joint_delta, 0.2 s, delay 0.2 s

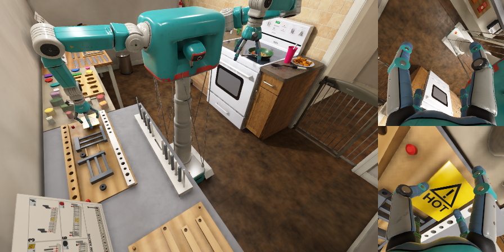R joints -16 100 -99 104 -85 -24 79, -126 -595 52, 0 1 -100, 2 100 1, 72, tips 0 -39 123, 77 0 121, 0 47 123, -79 0 120. L joints 97 57 -63 122 -67 96 -2, 329 151 446, 0 0 -100, 0 -100 0, 126, tips 0 73 123, 73 0 123, 0 -73 123, -73 0 123. Torso joints 664. Base. Camera 858 -546 764, -59 42 -69, 56 83 3

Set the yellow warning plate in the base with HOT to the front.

R568646567638416651438485t500515496i498500501m500478497r502500501 L500500500501500500501500 B500500500
